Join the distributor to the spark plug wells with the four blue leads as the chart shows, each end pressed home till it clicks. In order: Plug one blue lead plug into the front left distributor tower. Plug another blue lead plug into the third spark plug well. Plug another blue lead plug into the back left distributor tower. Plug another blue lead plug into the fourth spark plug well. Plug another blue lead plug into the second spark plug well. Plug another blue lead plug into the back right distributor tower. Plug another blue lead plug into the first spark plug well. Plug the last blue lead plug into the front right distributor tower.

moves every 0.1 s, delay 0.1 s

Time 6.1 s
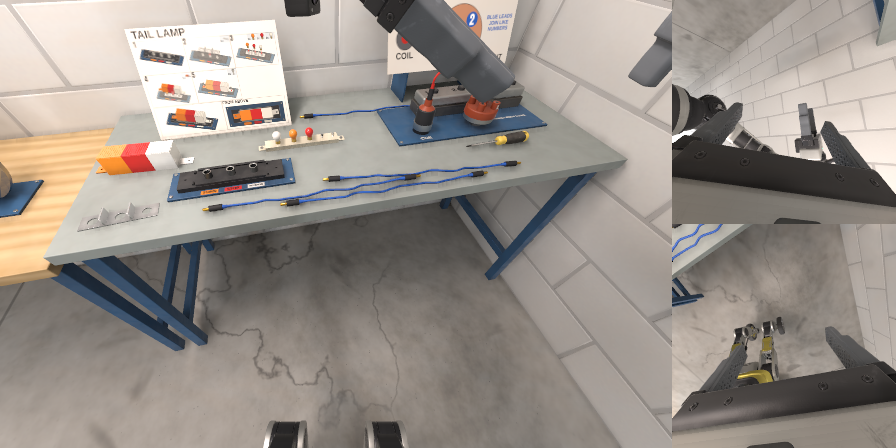C551 R578521309500600500600500500110e613478247 L534510309584549478539472588110e423481290 E500550

L501488558469460483500e489507500
L490496565468458484500e489507500
L478506570467457485500e490506500
L466518572467456487500e490506500
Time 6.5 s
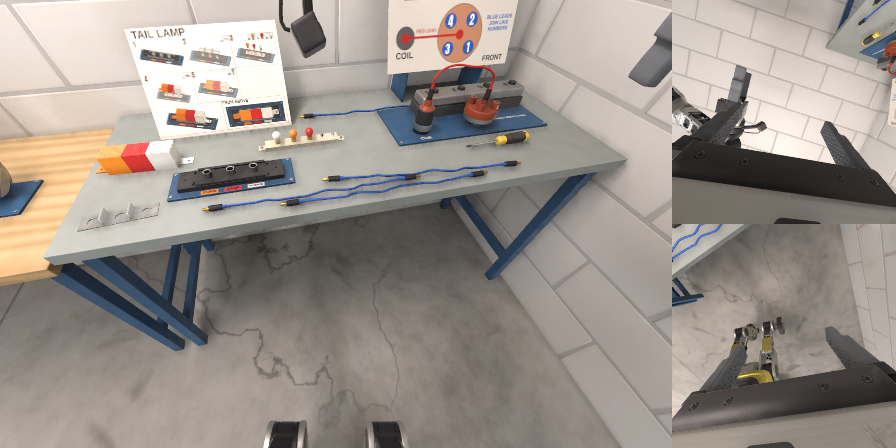C551 R578520309500600500600500500110e613478247 L533506335595525517479515597110e419483291 E500550

L455530569467455489500e490506500
L444541561467454490500e490507499
L434551550467454493500e490506498
L426561540466454493500
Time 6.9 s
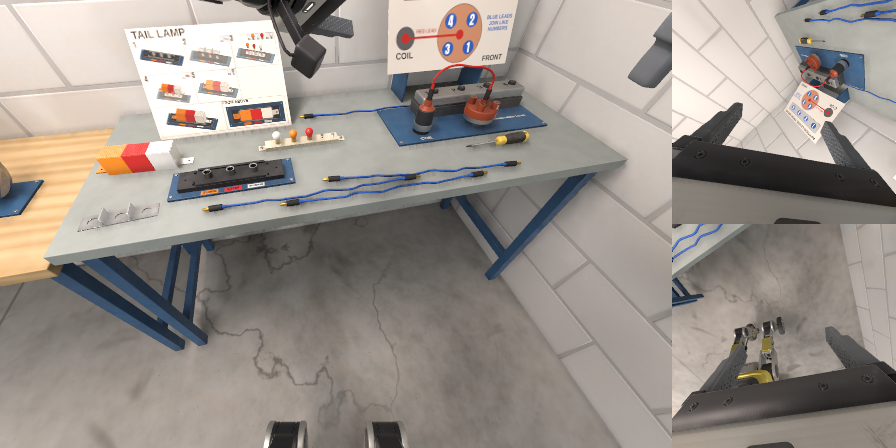C551 R578520309500600500600500500110e613478247 L512521363572531562435560546110e414486290 E500550

L419575530464452490500e484523506
L414581520467453492500e481531507
L411577508472458500500e482528504
L414568495475463506500e485523501
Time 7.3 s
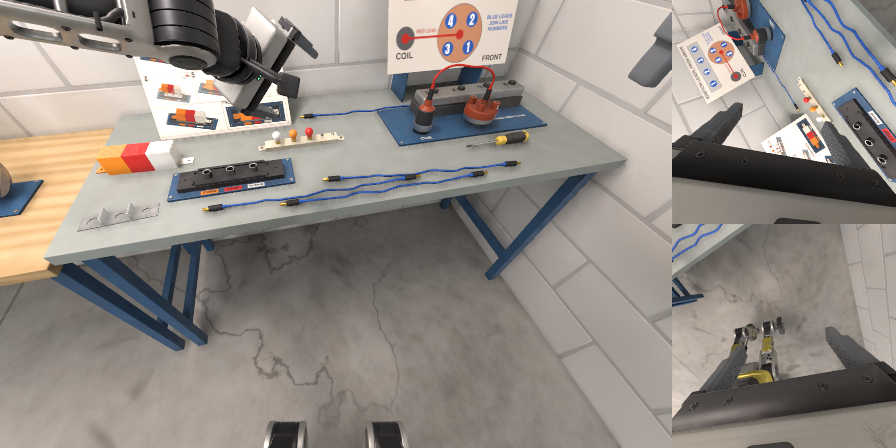C551 R578520309500600500600500500110e613478247 L477552374528561574439571466110e408494292 E500550

L420561482475467508500e486520499
L428556472476471508500e488518498
L436549465477474509500e489516498
L445541461478477509500e490516498
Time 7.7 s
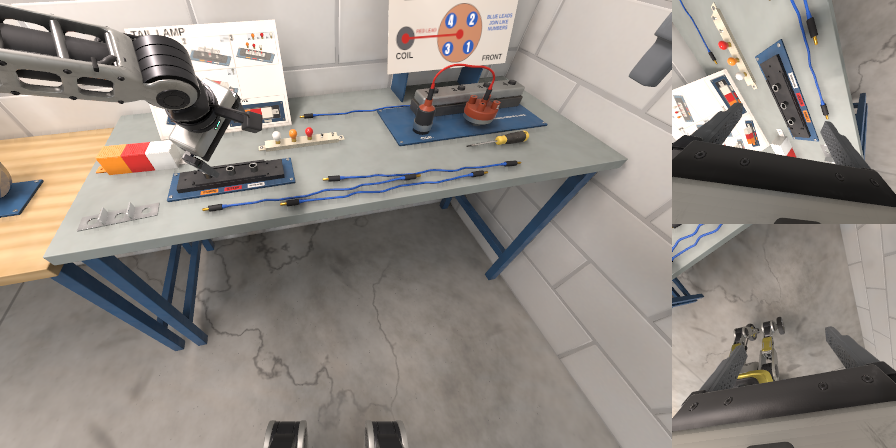C551 R578520309500600500600500500110e613478247 L444578365490585552460544419110e401503291 E500550

L454532461480481508500
L462526462482484507500
L469520465485486506500
L476515470487489505500
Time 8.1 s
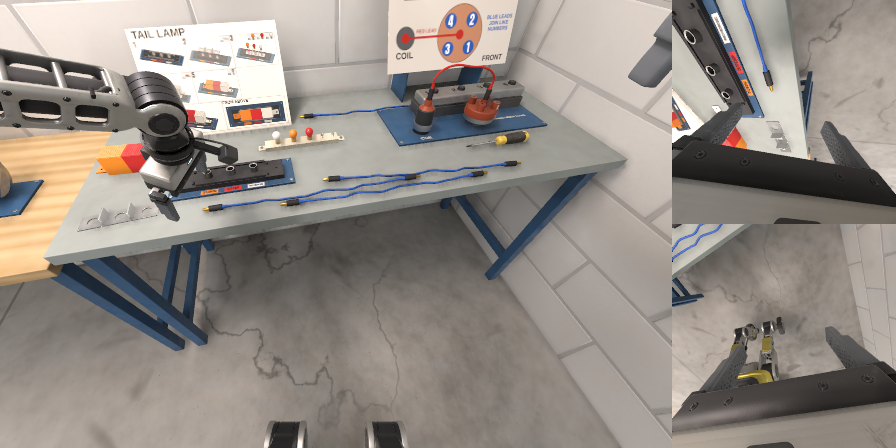C551 R578521309500600500600500500110e613478247 L425591348470593520482515403110e397509290 E500550

L482510477489492503500
L488507483492494502500
L493504490496497502500e498504499
Le498504499
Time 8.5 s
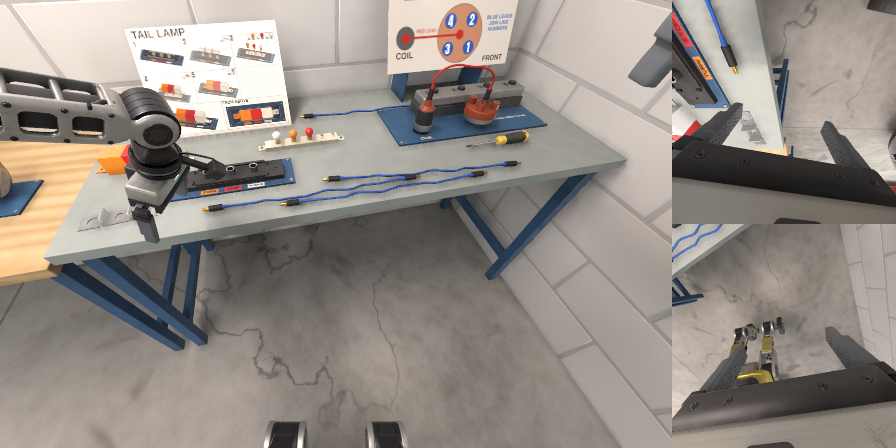C551 R578521309500600500600500500110e613478247 L418596339464593503493501400110e395511289 E500550

hold
L500500500500500500500
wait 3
R500501499500501502500
R500502499500502504500
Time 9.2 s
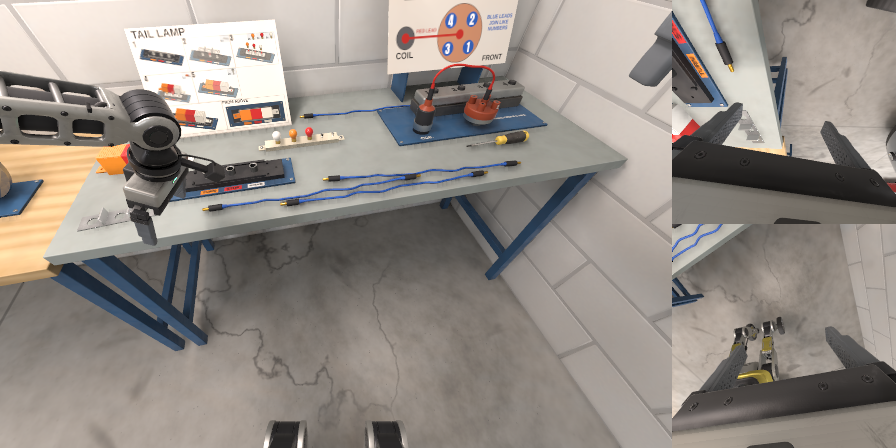C551 R578520309500600500600500500110e613478247 L418596338464593503493500400110e395512289 E500550

R500503499501503506500e505504494
R500503498501504508500
R499503497501504510500e508508489
R498504498501505513500e508509488
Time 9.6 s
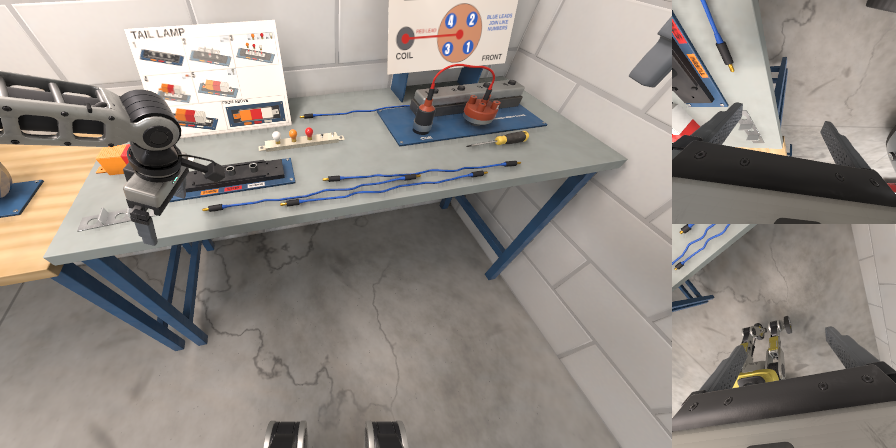C551 R578522308492600501600508496110e615481245 L418596338464593503493500400110e395512289 E500550

R497505498501506515500e510512487
R495505498501507518500e512516487
R493504499501508520500e512519487
R491503500501508522500e512521487
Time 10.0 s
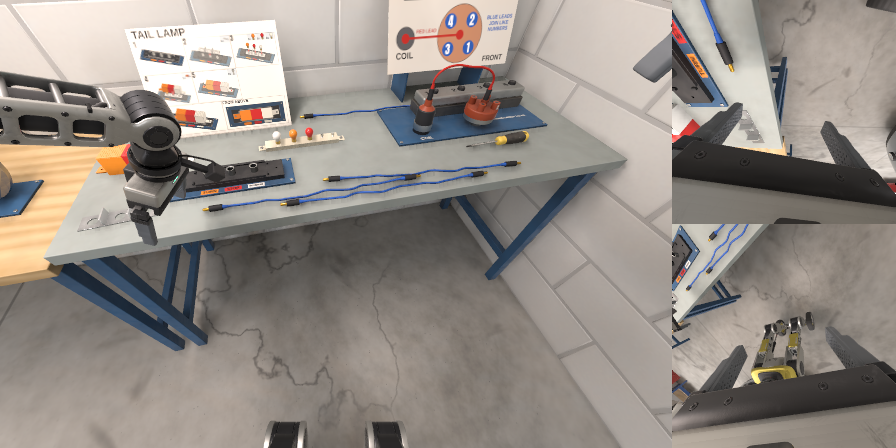C551 R576524308470595504595530488110e619486240 L418596338464593503493500400110e395512289 E500550

R489502502501508524500e513524488
R486500503501508526500e513527490
R484497505500508527500e513530492
R482494506499507529500e512533496
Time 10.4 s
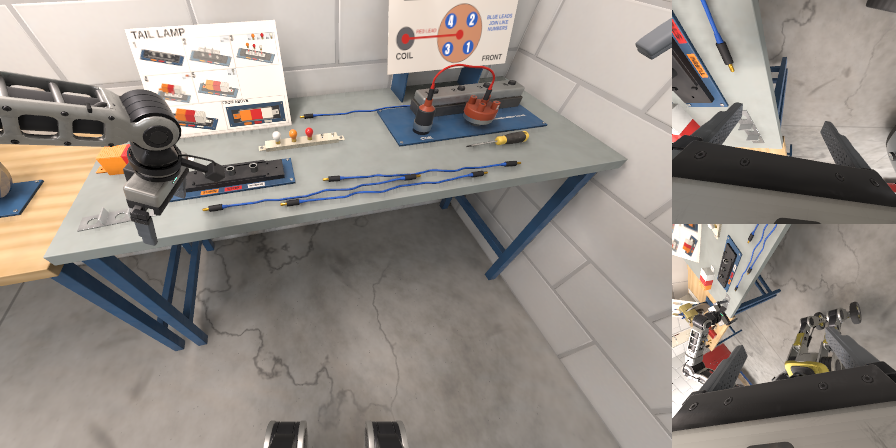C551 R571524308440579511576561478110e625496235 L418596338464593503493500400110e395512289 E500550

R480492508498507531500e510533499
R478490510496506532500e509535503
R477486512494506532500e507535509
R477483515492506533500e506536512
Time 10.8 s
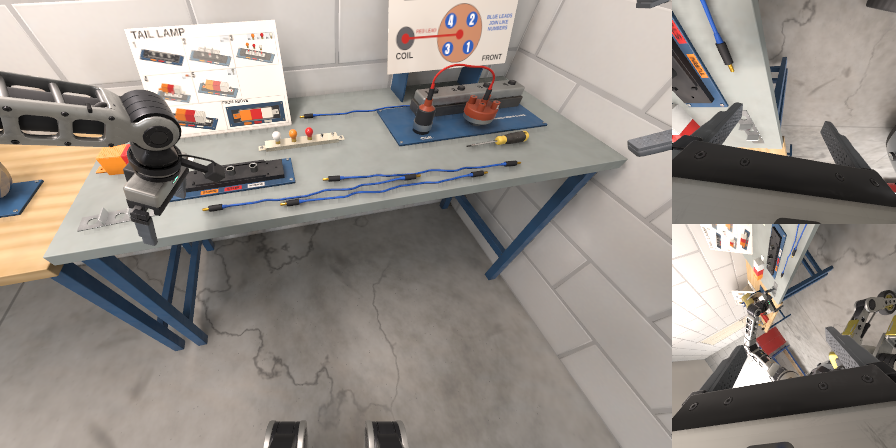C551 R563521311413546517539587469110e629510234 L418596338464593503493500400110e395512289 E500550

R477481521488507534500e503534516
R479480530482509535500e501532522
R483483541474511536500e498529526 Le500500499
R486488549467512536500e496525529
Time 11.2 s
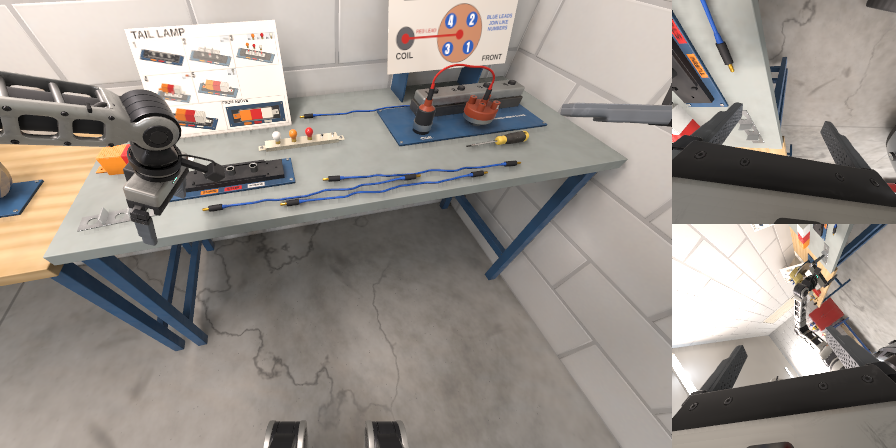C551 R553513321403502523490587451110e631525241 L418596338464593503493500400110e395512289 E500550

R484495555461511534500e493522534
R479508555458509530500e491518535
R474520552457507526500e488512537
R467531546456506521500e485507539
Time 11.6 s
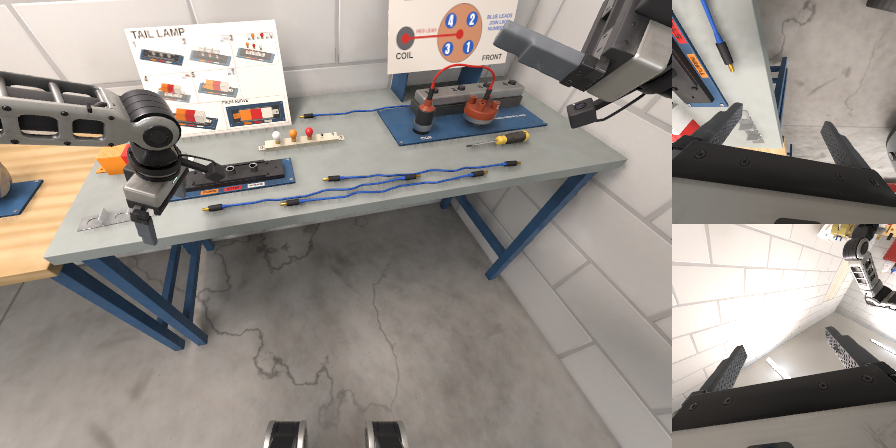C551 R546511342414475545449535422110e628535255 L418596338464593503493500400110e395512289 E500550

R461542539455505516500e484502538
R458551530454505511500
R457558521455505505500
R460564511456506500500
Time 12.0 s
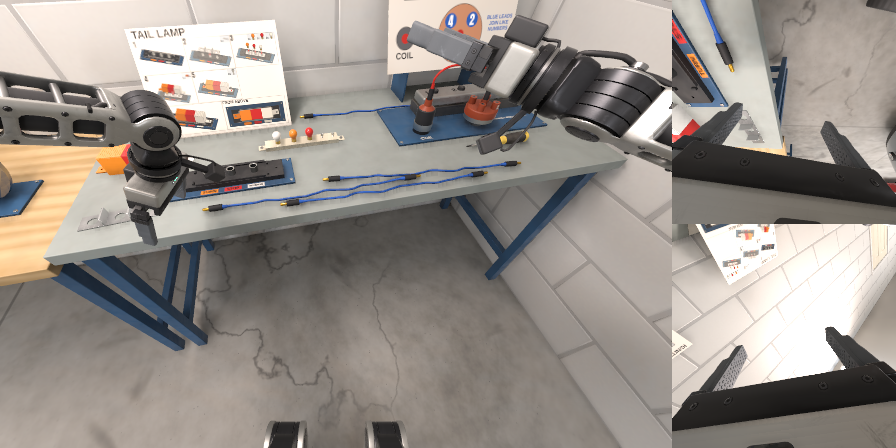C551 R529528359423490563442468425110e621537272 L418596338464593503493500400110e395512289 E500550

R467569503457508496500
R479571496459511492500e479483528
R491569490463514488500e479481525
R504564487467516486500e481481521
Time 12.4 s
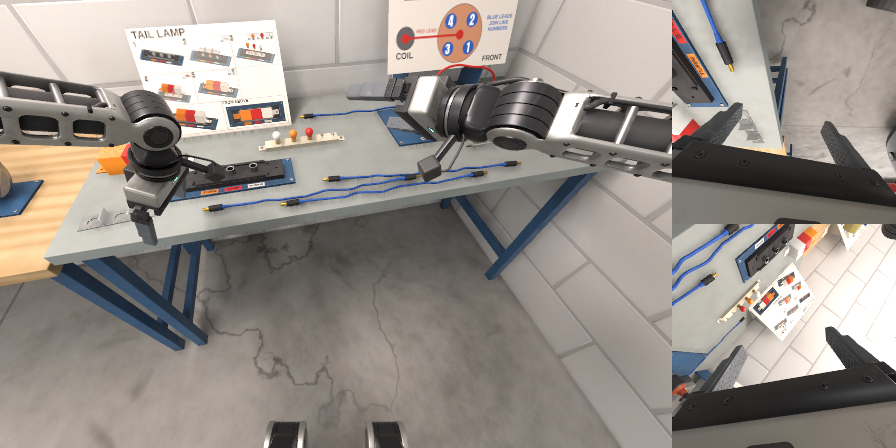C551 R515557361432535564434434465110e612531285 L418596338464593503493500400110e395512289 E500550

R514558484470517484500e481481518 Le500501500
R522550483474518483500e482481515
R527541482478519483500e483482513
R531533482481519482500e484482511
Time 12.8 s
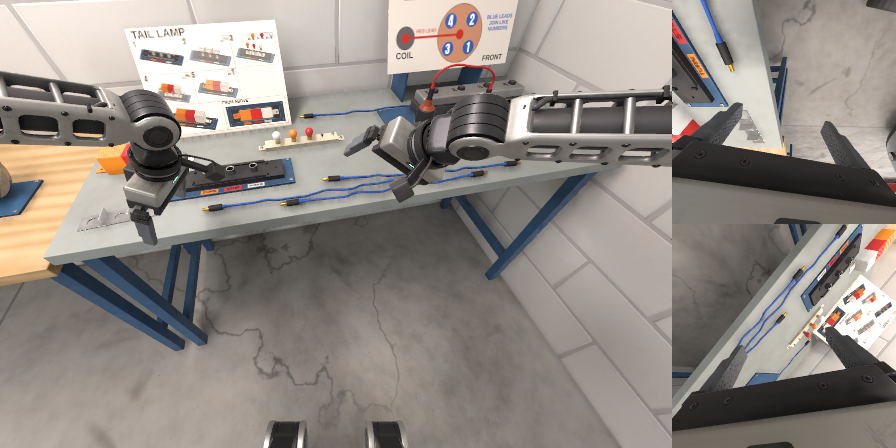C551 R520581355459574553417445512110e604522293 L418595338464593503493500400110e395512289 E500550

R533526482484517482500e484483510
R533520483487516483500e485484508
R531513485490515484500e488485506
R529508486493513486500e488488505
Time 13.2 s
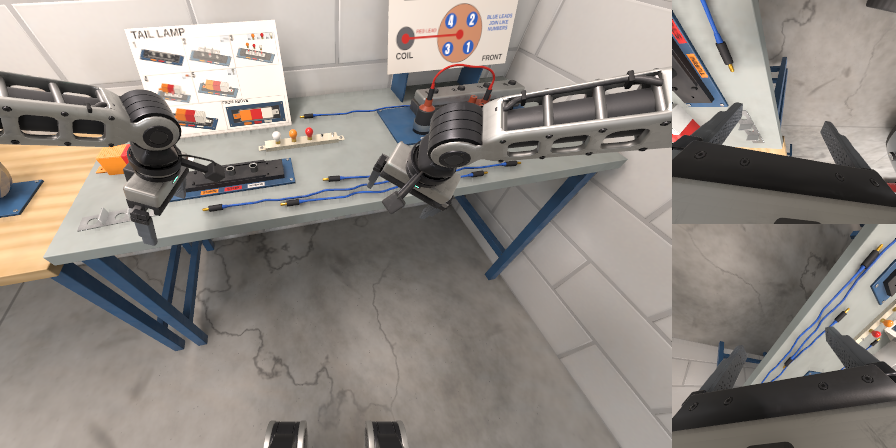C551 R533593347493592540414474545110e598516297 L418596338464593503493500400110e395512289 E500550

R525505489494511488500e490490504
R521502491496509489500e492491503
R517501493497507491500e495494502
R512500495498505494500e497496501
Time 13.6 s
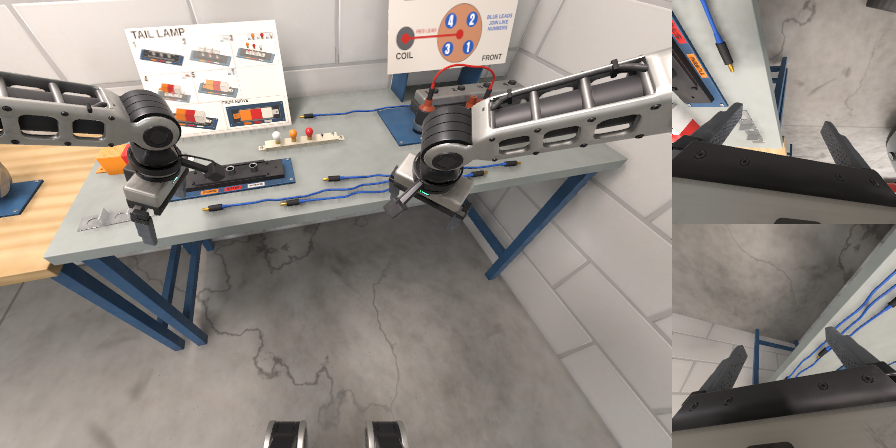C551 R544596342516594531421494560110e594511299 L418596338464593503493500400110e395512289 E500550

R507500497499503497500
hold
hold
hold
